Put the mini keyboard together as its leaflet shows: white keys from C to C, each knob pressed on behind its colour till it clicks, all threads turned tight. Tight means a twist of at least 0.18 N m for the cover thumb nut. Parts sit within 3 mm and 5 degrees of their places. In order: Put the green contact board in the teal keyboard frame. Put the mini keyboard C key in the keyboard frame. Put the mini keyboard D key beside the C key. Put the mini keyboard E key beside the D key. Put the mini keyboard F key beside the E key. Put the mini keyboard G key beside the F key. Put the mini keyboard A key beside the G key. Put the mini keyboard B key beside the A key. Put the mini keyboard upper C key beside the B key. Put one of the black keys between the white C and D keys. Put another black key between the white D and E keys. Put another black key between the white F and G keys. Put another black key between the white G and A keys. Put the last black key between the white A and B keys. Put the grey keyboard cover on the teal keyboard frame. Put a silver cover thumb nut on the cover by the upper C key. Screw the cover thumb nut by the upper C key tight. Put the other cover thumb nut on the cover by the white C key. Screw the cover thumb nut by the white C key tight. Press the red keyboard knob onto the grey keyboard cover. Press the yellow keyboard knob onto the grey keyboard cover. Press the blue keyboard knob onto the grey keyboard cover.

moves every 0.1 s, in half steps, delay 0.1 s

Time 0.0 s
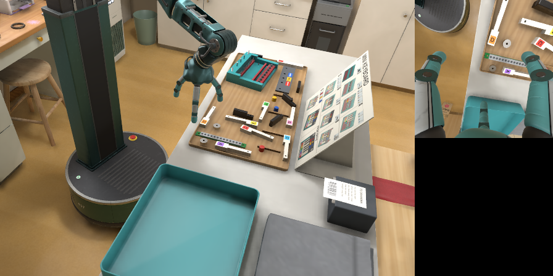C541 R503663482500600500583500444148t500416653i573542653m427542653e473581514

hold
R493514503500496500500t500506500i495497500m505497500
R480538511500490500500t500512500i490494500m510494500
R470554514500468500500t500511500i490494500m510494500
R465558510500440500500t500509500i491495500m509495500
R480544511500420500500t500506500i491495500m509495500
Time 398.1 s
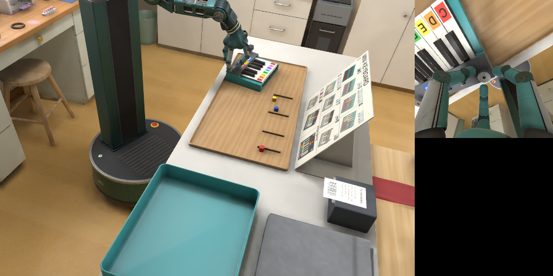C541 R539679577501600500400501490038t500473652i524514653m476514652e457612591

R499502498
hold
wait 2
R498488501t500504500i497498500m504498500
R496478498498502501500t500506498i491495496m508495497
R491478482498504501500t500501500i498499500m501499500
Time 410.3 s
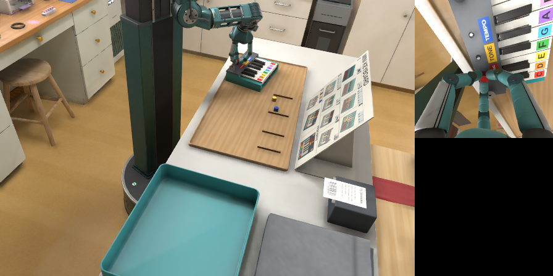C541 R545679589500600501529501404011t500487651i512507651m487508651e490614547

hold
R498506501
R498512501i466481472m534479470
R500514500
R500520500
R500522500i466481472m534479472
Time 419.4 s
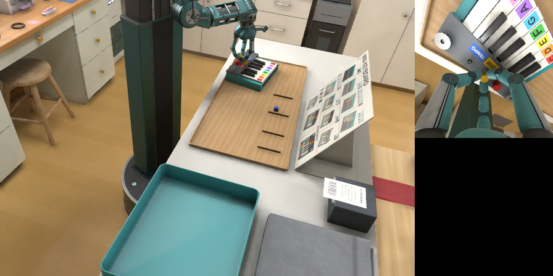C541 R550678598500600500477500403011t500487651i512507652m488507651e490614546

hold
R500506500
R500514500
R500516500
R500516500
R500518500
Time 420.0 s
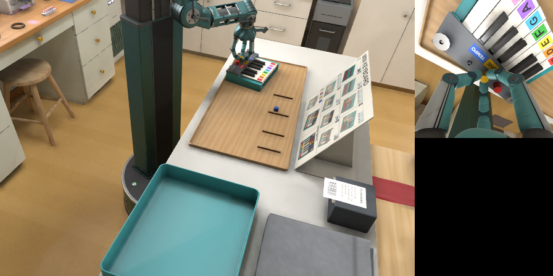C541 R550680598500600501477501403011t500487651i512507651m488507651e490614546

R500520500
hold
hold
R500510500
R500500500
R500496500
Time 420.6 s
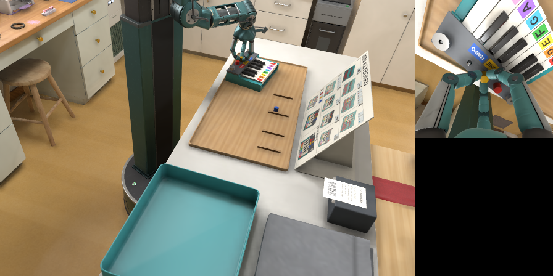C541 R550680598500600501477501403011t500487651i512507651m488507651e490614546

R500494500
hold
R500494500
hold
hold
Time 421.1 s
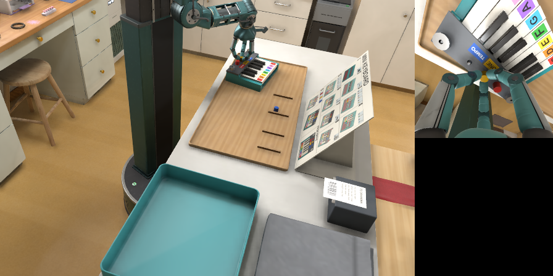C541 R550680598500600500477500403011t500487651i512507651m488507651e490614546

R500498500t500514492i481489488m519489488
R500500500t500499500i499500500m501500500
Ri501500500m499500500
Rt500499500i501500500m499501500
Rt500499499i501500499m499501499
Rt500498499i501501499m499501499
Ri502501499m499501499
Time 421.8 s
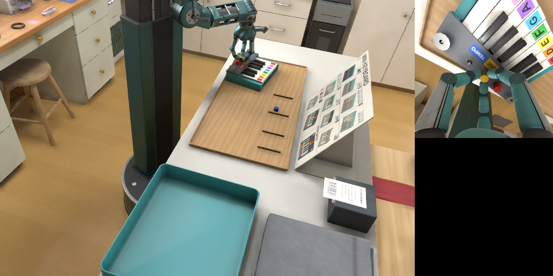C541 R550680598500600500477500403017t500484651i515509652m485509651e490614546

Rt500499500
Ri501500500
Rt500498501i501501501m499501501
R500494500t500497501i502501501m498501501
R500484500t500497502
R504478489m498501501
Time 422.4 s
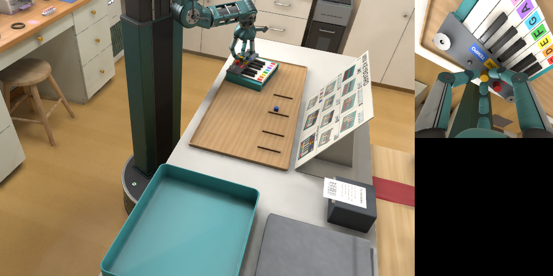C541 R550678598500600500477500403023t500480652i518510652m483510652e490614546

R510476471t500499501
R521482447
R534492418500502500500
R543498401
R545502394
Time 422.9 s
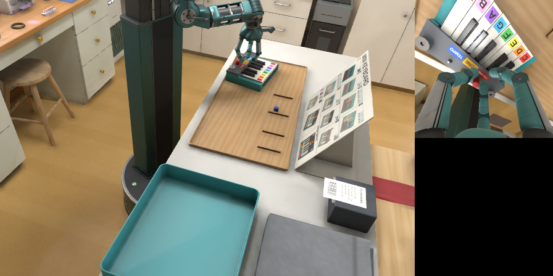C541 R557674581500600501476501403025t500479653i518510652m482511652e489614547

R548502391
R548502391
R548500391
R546500391
R546502391
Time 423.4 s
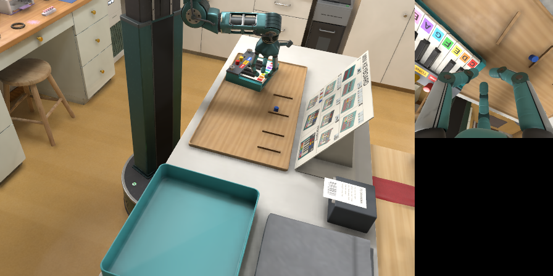C541 R569674554500600502476502403025t500479653i518510652m482511652e498614548

R547502390
R545506397
R539516409498502501500
R528526433
R514536466
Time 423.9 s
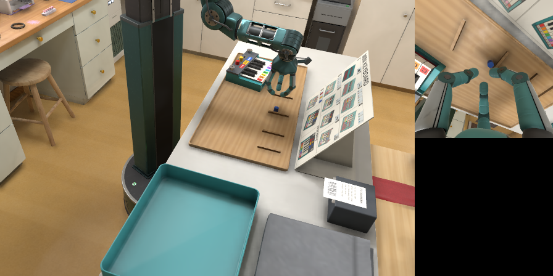C541 R580677527500600502475502403025t500479653i518510652m482511652e516611538

R502532490497500500500
R500516500
hold
hold
hold
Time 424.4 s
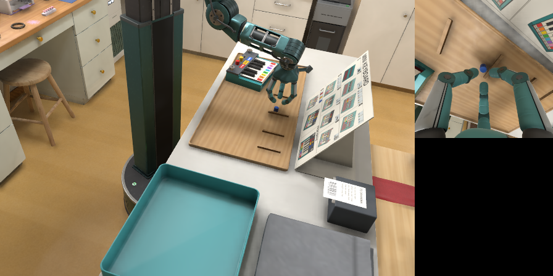C541 R581682524500600501475501403025t500479653i518510652m482511652e520609535

R503514503t500497500i502501500m498501500
R504530505499500498500
R503536503t500498500
R500534503
R500528500
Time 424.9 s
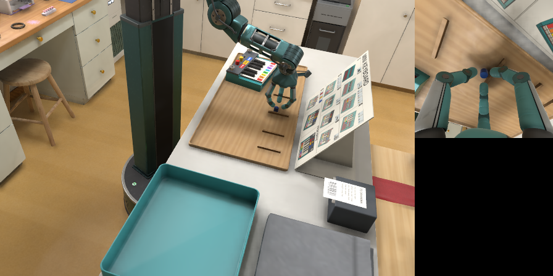C541 R582690525500600500475500403030t500477653i520511652m480512652e522608535

R502518499
R500508500
hold
hold
hold
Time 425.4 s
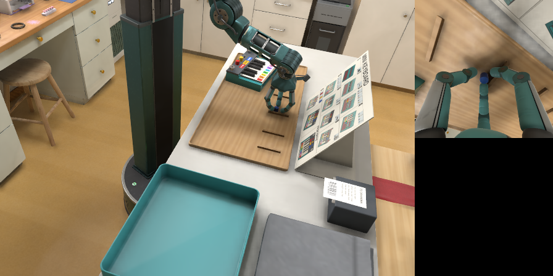C541 R582692525500600500475500403030t500477653i520511652m480512652e523608534

Rt500506500i496498500m505497500
Rt500512500i491495500m509495500
Rt500507500i495497500m505497500
Rt500508496i489494495m511494495
Rt500517490i478487486m522487486
Rt500524485i470483477m530483477
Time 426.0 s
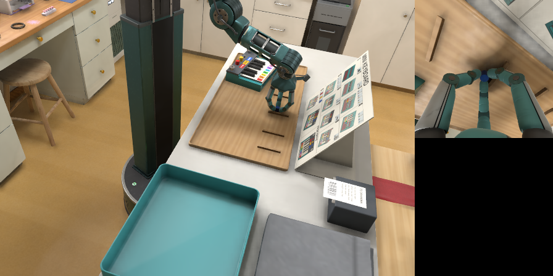C541 R582692525500600500475500403014t500486652i514508652m487508652e523608534

Rt500526483i467481473m533481473
Rt500527482i466480471m533481471
Rm533481471
hold
hold
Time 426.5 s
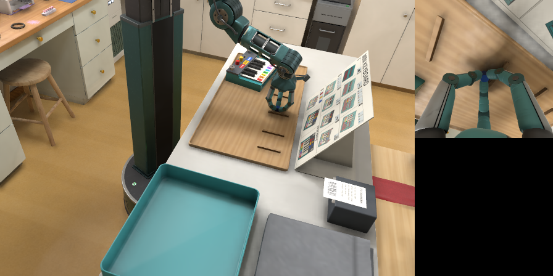C541 R582692525500600500475500403011t500488651i513507651m488507651e523608534

R500474500
R498444501
R494420512
R490412529500502500500
R479438566500506503500
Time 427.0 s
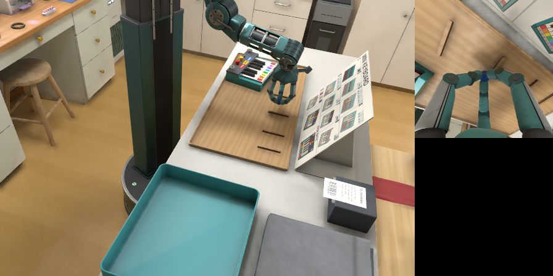C541 R581679527501600500475500403011t500488651i513507651m488507651e516610538

R466474602500510503500
R460492620500510500500
R460498620502510499500
R461500617503510500500
R461500617503510500500
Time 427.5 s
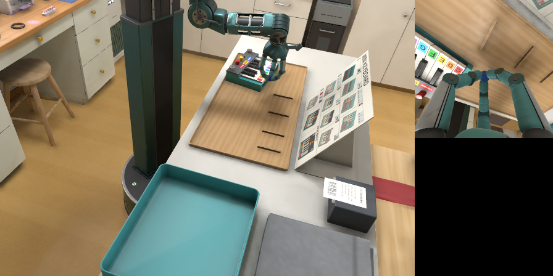C541 R572673555500600499467499406011t500488651i513507651m488507651e499614548

R462502615502510499500
R461502617502510499500t500526483i466480470m533481471
R461500617503510500500
R462500615503510500500
R464502609503508500500
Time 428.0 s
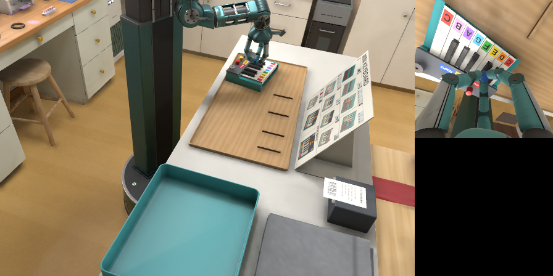C541 R562673584500600499459499409011t500488651i513507651m488507651e492614548

R469502595502508499500
R477508570500506500500
R485512548501504502500
R493508523
R498502507
